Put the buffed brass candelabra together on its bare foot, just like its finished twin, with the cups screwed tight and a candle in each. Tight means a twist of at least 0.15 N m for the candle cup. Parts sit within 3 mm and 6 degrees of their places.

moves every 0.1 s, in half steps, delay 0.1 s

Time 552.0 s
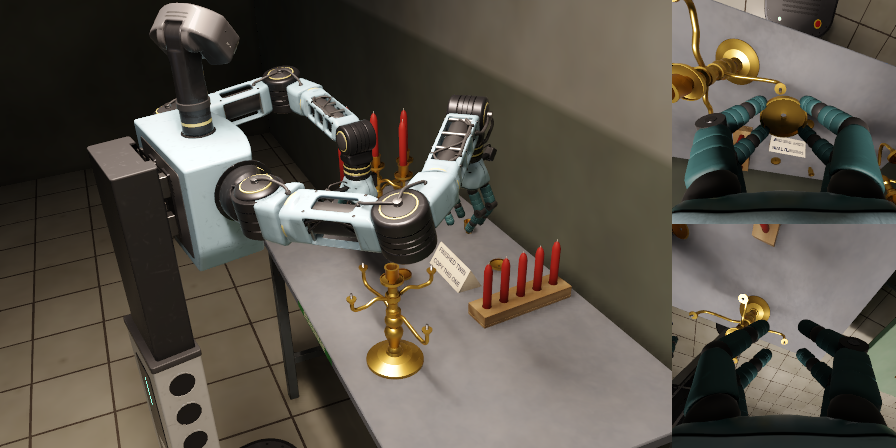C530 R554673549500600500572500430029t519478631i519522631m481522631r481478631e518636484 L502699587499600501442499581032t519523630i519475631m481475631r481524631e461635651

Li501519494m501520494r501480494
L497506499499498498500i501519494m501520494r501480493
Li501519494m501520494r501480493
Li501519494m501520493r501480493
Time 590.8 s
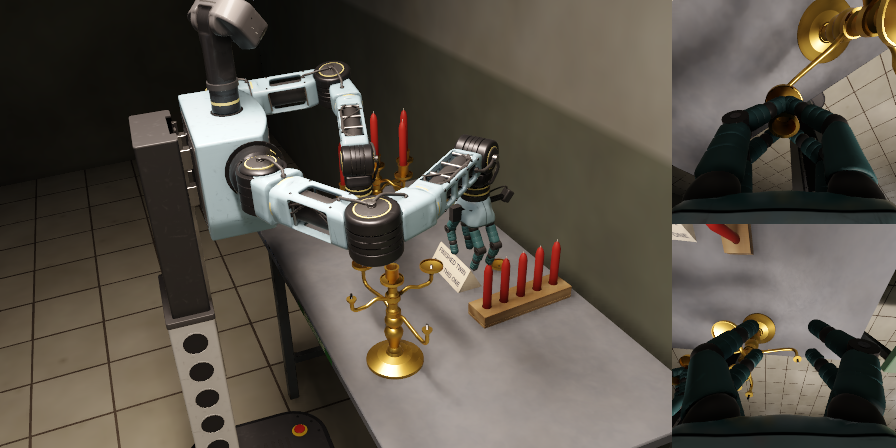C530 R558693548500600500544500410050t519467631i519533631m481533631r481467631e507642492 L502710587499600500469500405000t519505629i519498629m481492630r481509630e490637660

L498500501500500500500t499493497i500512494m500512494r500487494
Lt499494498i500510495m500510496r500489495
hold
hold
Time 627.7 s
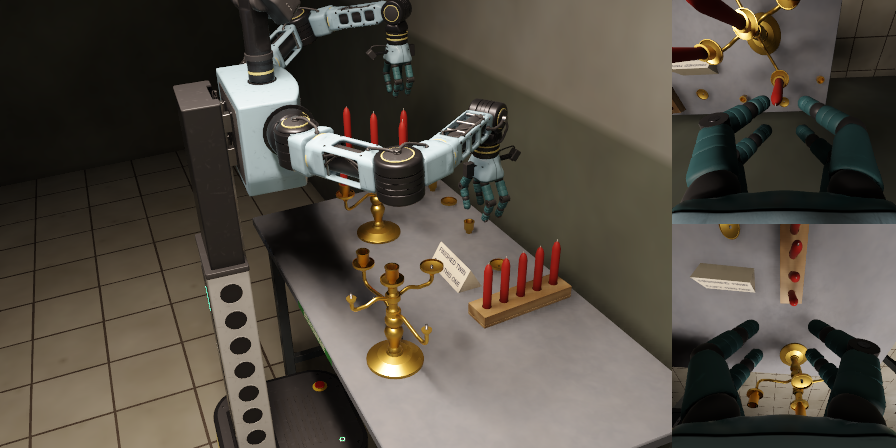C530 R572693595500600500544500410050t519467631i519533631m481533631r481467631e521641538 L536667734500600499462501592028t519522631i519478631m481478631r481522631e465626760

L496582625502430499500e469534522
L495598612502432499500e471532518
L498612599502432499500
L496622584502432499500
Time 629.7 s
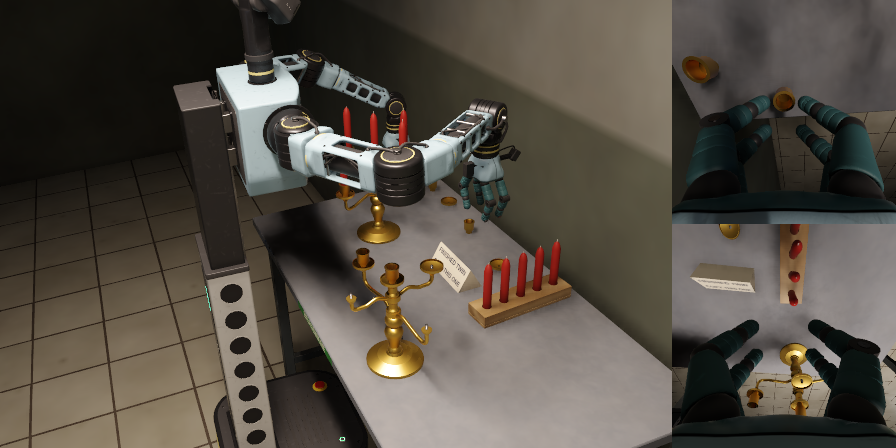C530 R572693595500600500544500410050t519467631i519533631m481533631r481467631e521641538 L536747768500600500404500473028t519522631i519478631m481478631r481522631e468655759

L497500499
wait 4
L499498498
hold
hold
L500514496e516504491
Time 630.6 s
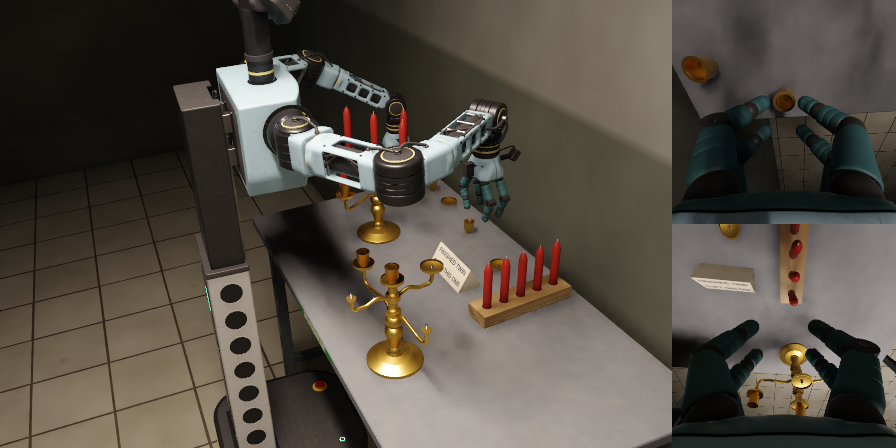C530 R572693595500600500544500410050t519467631i519533631m481533631r481467631e521641538 L536747768500600500404500473028t519522631i519478631m481478631r481522631e469655759

L500532496
L499552494500502500500
L501562493
L500560496
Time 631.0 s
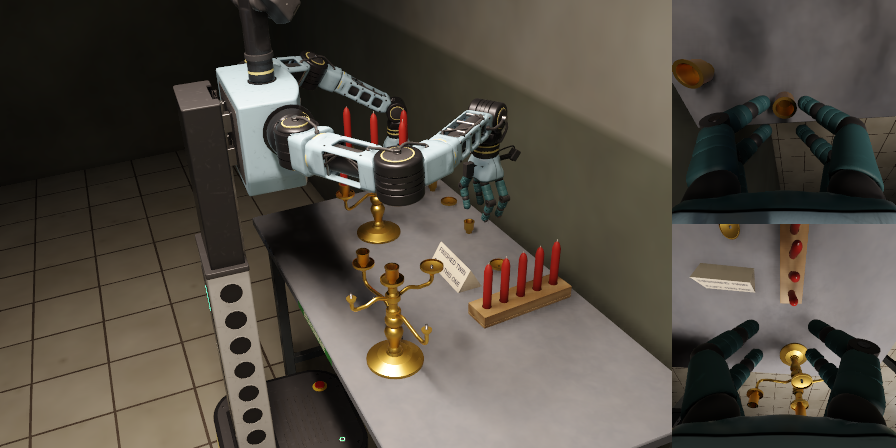C530 R572693595500600500544500410050t519467631i519533631m481533631r481467631e521641538 L536753767500600500404500473028t519522631i519478631m481478631r481522631e471658757

L498550496
L499532498
L497516499
hold
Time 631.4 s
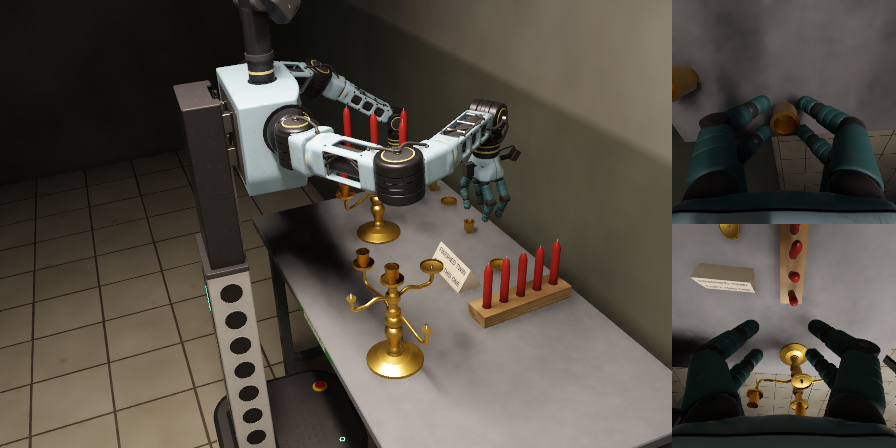C530 R572693595500600500544500410050t519467631i519533631m481533631r481467631e521641538 L536760767500600500404500474028t519522631i519478631m481478631r481522631e473662754

hold
hold
Lt500495500i500505500m500505500r500495500
hold
Lt500495500i500505500m500505500r500495500
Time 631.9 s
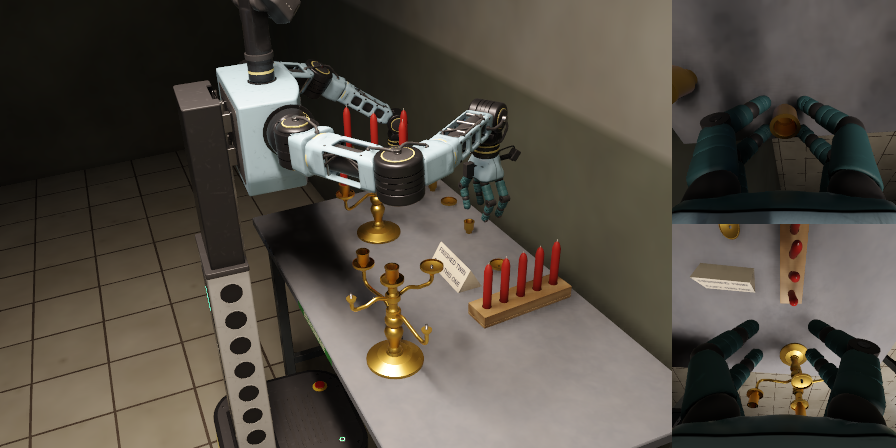C530 R572693595500600500544500410050t519467631i519533631m481533631r481467631e521641538 L536760767500600500404500474021t519518631i519481631m481481631r481519631e473662754

Lt500495500i500505500m500505500r500495500
Lt500495500i500505500m500505500r500495500
Lt500495500i500505500m500505500r500495500
Lt500495500i500505500m500505500r500495500
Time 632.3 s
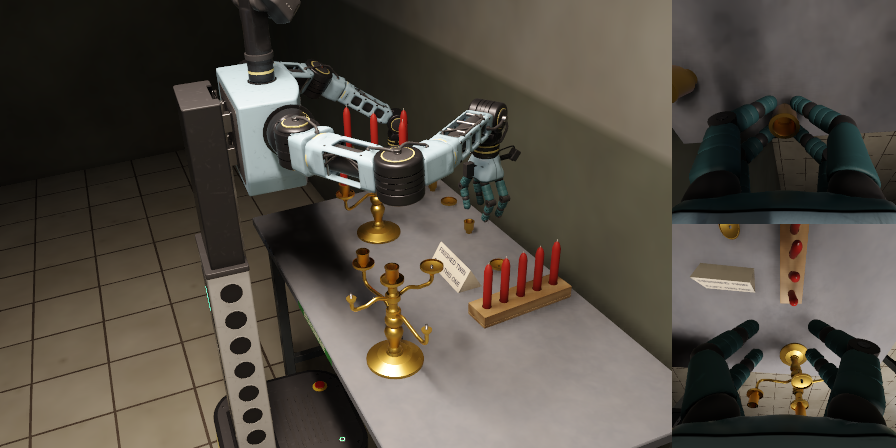C530 R572693595500600500544500410050t519467631i519533631m481533631r481467631e521641538 L536760767500600500404500474010t519512631i519486631m481486631r481514631e473662754

Lt500495500i500505500m500505500r500500499
Lt500495500i500505500m500501500r500501500
Lt500495500i500505500
Lt500495500i500505500
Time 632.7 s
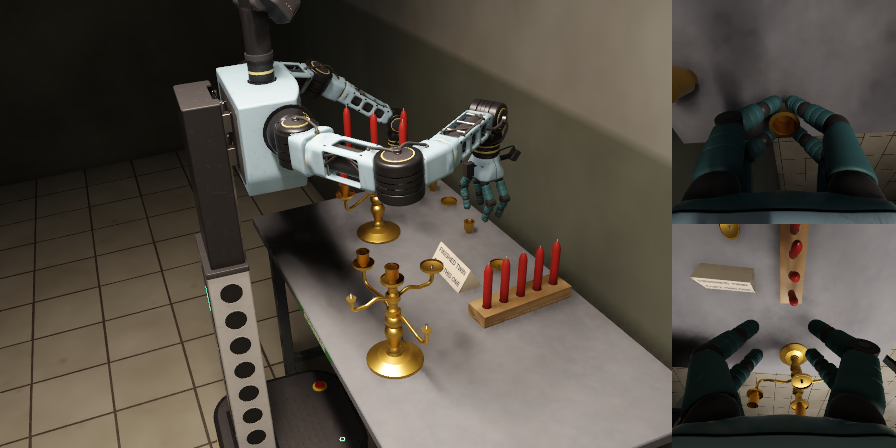C530 R572693595500600500544500410050t519467631i519533631m481533631r481467631e521641538 L536760767500600500404500474000t519507632i519491631m481488632r481514631e473662754

Lt500497498i500504498m500507498r500495498
Lt500493496i500511494m500514494r500487495
Lt500489493i500517490m500520490r500481491
L497496499t500492496i500512494m500514494r500487495
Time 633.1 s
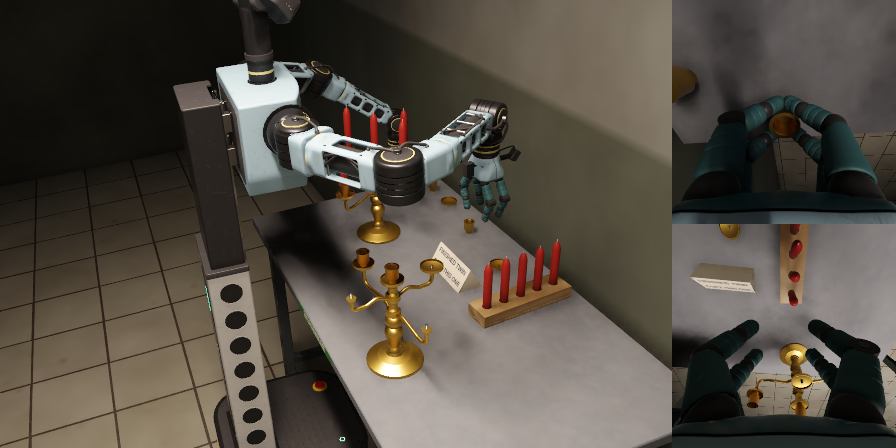C530 R572693595500600500544500410050t519467631i519533631m481533631r481467631e521641538 L536760767500600500404500474000t519503629i519496629m481493630r481510630e473662754

L497480499500498500500
L497456499500496500500t499496498
L499418498499492498500r500489495
L496386497500486500500e468436533
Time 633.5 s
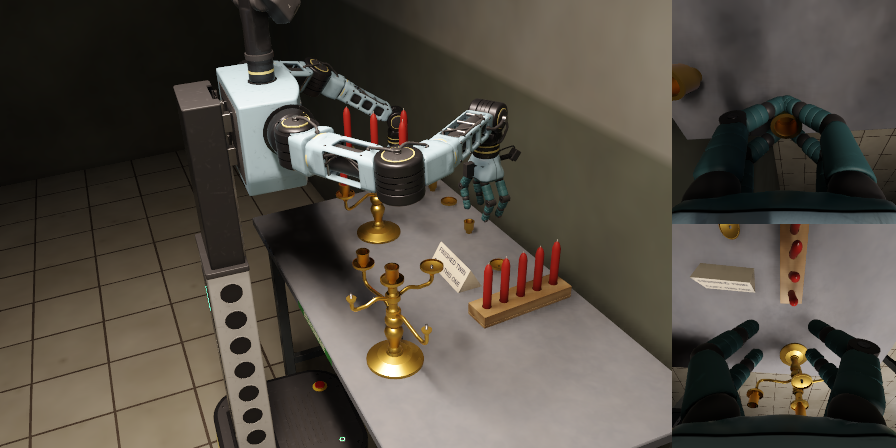C530 R572693595500600500544500410050t519467631i519533631m481533631r481467631e521641538 L536755767500600500404500472000t520503629i519496629m481494630r481510630e472659756

L497360495500480500500t499495498i500510495m500512494r500487494e462426535
L496348493498476501500t499493497i500512494m500514493r500485493e462426530
L495344491498474501500t499492496i500514492m500516491r500483492e463430525
L495342487498474501500
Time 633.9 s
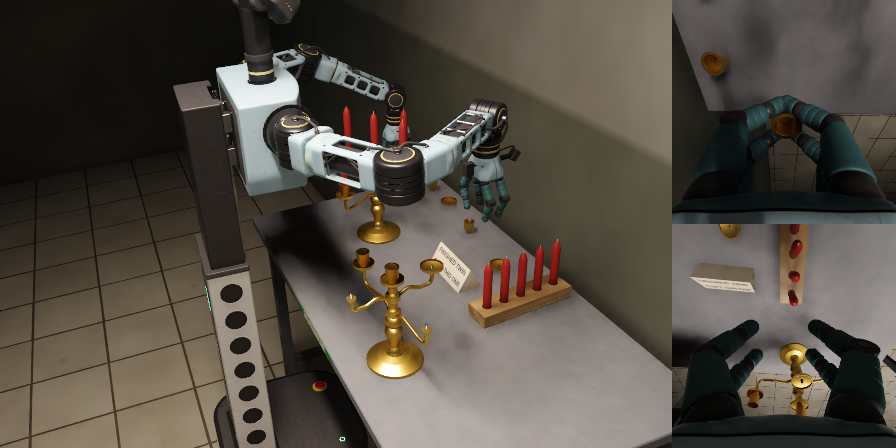C530 R572693595500600500544500410050t519467631i519533631m481533631r481467631e521641538 L536733766501600500408501462000t520502629i519496629m481494630r481510630e465648762

L494342485499474503500t499492496i500515492r500483492
L494342481499474503500m500516492
L494342476499474503500
L493344470498474501500
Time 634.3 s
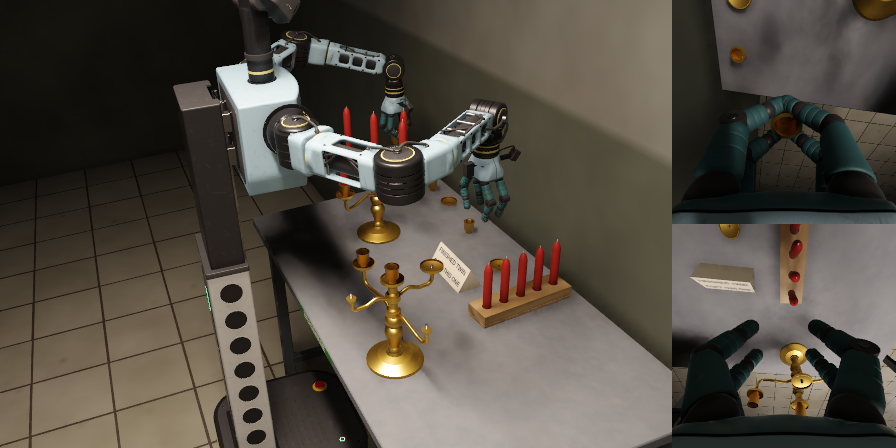C530 R572693595500600500544500410050t519467631i519533631m481533631r481467631e521641538 L536710763501600500414501449000t520502629i519496630m481495630r481509630e460640764

L491344464500474500500t498491496e488452500
L490346457501472502500e497448495
L489350447499472503500e504448491
L488354436499472503500i500516491m500516491r500483492e509450488
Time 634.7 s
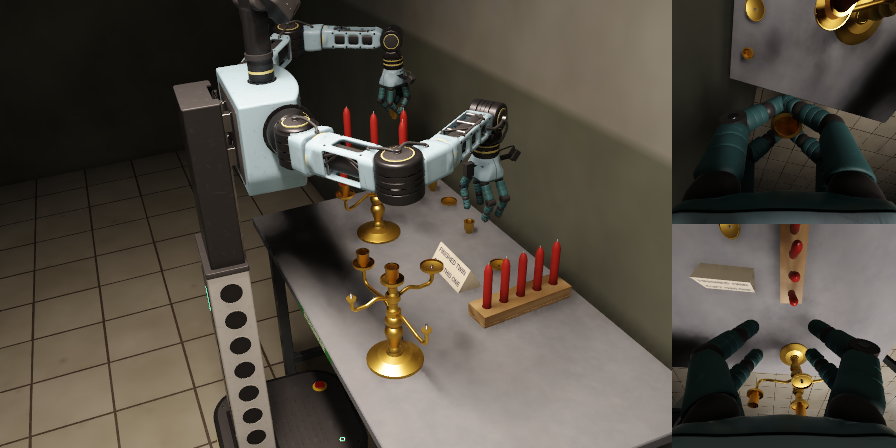C530 R572693595500600500544500410050t519467631i519533631m481533631r481467631e521641538 L535687758501600500422501438000t520503630i519496630m481495630r481509630e457632764

L484364422499474503500e513454486
L483376407498474501500e516454484
L479394388498474501500e520456482
L478414373498474501500e525458479
